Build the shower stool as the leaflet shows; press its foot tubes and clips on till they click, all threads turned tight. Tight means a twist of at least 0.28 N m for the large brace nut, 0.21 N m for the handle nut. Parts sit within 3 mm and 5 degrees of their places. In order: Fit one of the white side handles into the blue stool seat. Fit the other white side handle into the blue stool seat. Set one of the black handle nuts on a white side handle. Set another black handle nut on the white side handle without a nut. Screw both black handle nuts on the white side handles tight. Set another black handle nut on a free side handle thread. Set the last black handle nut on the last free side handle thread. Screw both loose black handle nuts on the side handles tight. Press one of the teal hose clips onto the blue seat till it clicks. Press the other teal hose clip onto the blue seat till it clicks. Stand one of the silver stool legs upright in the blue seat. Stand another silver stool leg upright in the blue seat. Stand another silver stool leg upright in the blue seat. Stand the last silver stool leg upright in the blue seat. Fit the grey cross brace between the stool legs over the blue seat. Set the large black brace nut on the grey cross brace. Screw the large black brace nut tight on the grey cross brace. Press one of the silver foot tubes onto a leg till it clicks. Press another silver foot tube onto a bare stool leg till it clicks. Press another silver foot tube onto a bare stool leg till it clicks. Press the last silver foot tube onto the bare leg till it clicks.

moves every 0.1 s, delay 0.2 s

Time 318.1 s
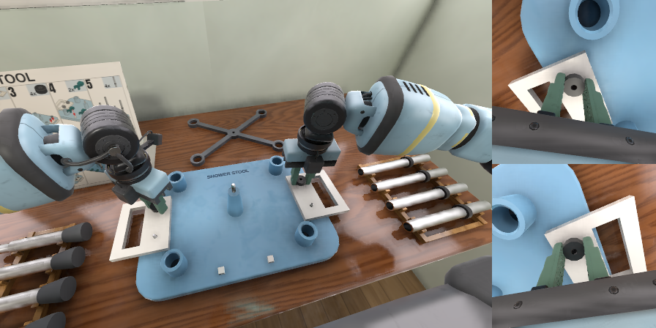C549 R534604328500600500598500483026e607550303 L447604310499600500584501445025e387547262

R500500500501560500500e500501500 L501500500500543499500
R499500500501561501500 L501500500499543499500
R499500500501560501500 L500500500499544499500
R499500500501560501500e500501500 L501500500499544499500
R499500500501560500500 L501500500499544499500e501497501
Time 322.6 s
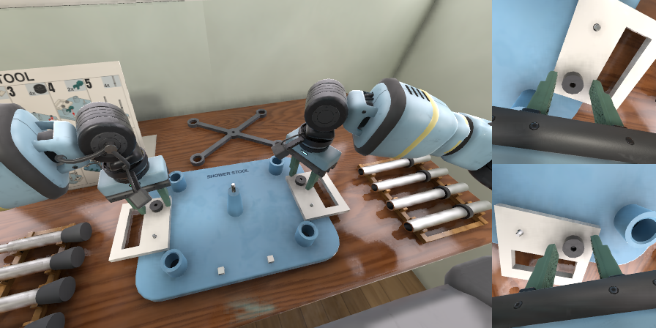C549 R535599329500600500436500577045e607554302 L445599310500600500408500461045e386543261

R521493548499465499503e496490503 L443493493500467500500e469494465
R523497552499462499500e493491505 L439497493500464500500e472496463
R523498552500462500505e490493506 L439498494500464500500e475498464
R523499551500463500500e486495508 L440500493499465500500e479500466
R522499551500464500500e482493509 L441499493499465500503
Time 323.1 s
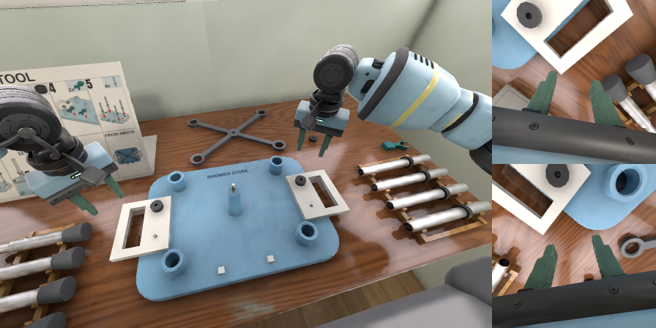C549 R545594353500600499404500528050e604549305 L417594307500600500444500417045e372541245

R522501549500464500500 L442499494500466500500
R521502547500466500500 L443499494500467501505
R516512535501474500500 L441499493500466501500
R509523520501485499500 L438499493500464500500
R504521508501494499500 L436499493500463500500
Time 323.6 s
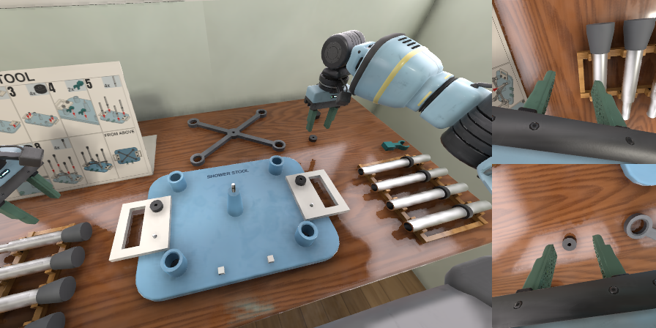C549 R555596377499600499405499468050e592547310 L386593303500600500505500400050e365541229

R501509503 L436499493500462501500e496497487
L436500493500462501500e498496492
L438501493500464501500
L453512495500473500500
L473524498500484500500
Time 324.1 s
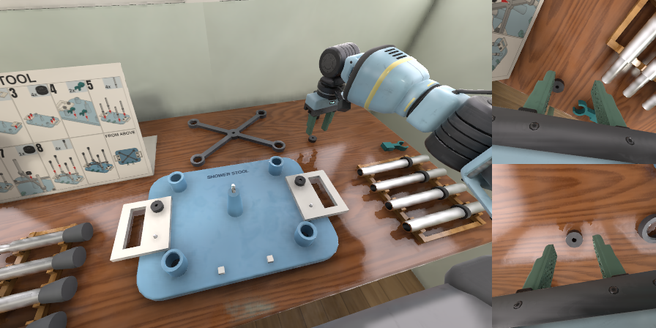C548 R556602380500600500407500463050e589550311 L351594299500600500568500426050e363542223

L489521500500494501500
hold
L501500500500500501500
hold
hold
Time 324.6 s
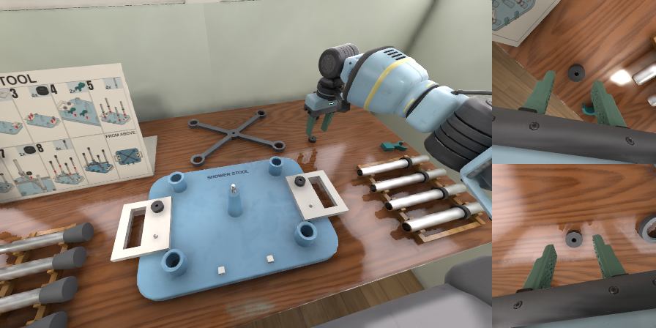C549 R556602380500600500407500463050e589550310 L344601298500600500578500437050e363544224

R500512504 L500513498
R499524506 L501525496
R499528504 L501529497
R499523502500499500500 L501523499
R500513501 L500513500
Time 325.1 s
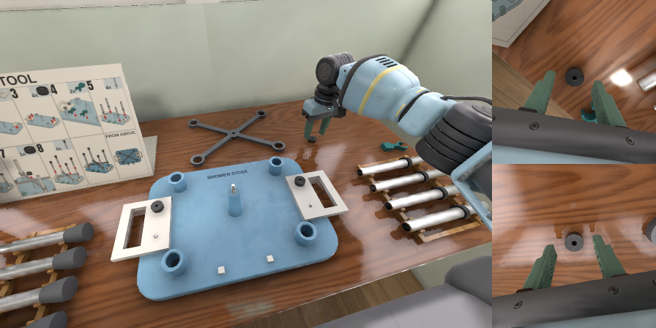C549 R556610382500600500407500463050e587553311 L344610297500600500578500437050e363547223

R500504500 L500505500
hold
R500500500500500500460 L500500500500500500460
R501500500500500500460 L500500500500500500460
R500500500500500500460 L500500500500500500460
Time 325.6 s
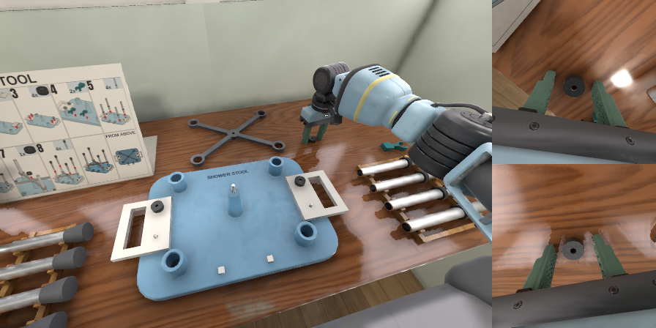C549 R556613382500600500407500463043e586555311 L344613297500600500578500437046e363548223

R500500500500500500472 L500499500500500500469
hold
hold
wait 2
R498487491500494500500 L508485500500495500500
R495475481500486500500 L518471500500490500500
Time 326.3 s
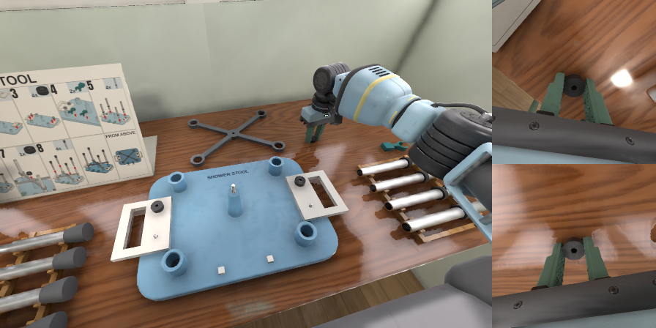C549 R556613382500600500407500463026e586555311 L344613297500600500578500437026e363548223

R492475468500477500500 L533467498500482500500
R489485459499469500500e534493487 L544474497500475499500
R487489451499463500500 L553477498500470499500
R486489447499460500500 L558477498499467499500
R485489444498458500500 L561481497499465500500e502492508
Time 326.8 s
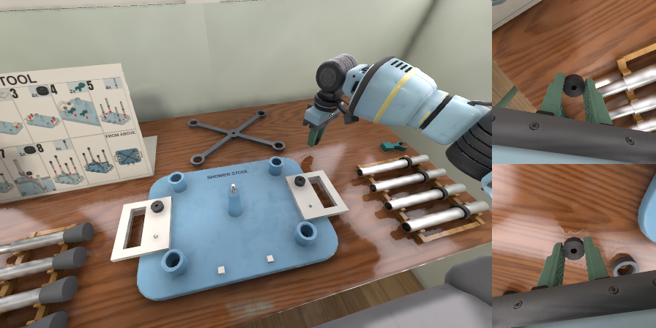C549 R552603364500600501434501425026e602551305 L363599297500600501595500469026e362544219

R485489445498458500500 L562485498499465500500e503492512
R485489446498459500500 L562490498499465499500
R485490446499460500500 L563495497499464499500
R484489446499459501500 L563497498500463500500
R485490446498459500500e507495496 L563500497499464500500
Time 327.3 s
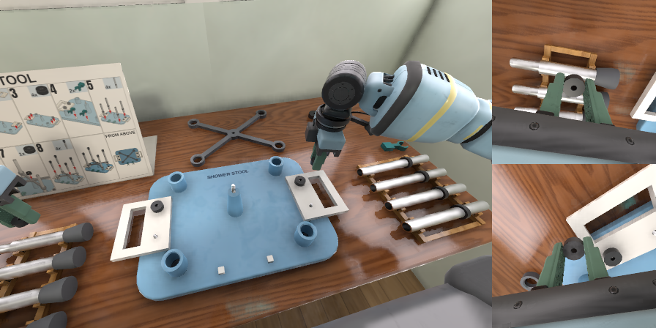C549 R544597334501600501504501400026e612550299 L396591295500600500594500533026e363541226

R486494451498463500500 L563502497499464500500
R490504464499472500500 L562503498500464500500e517497535
R494512477499482500500 L562503498500463500500
R497509489 L564503498500462500500
R498503497500498500500 L560507498500465500500
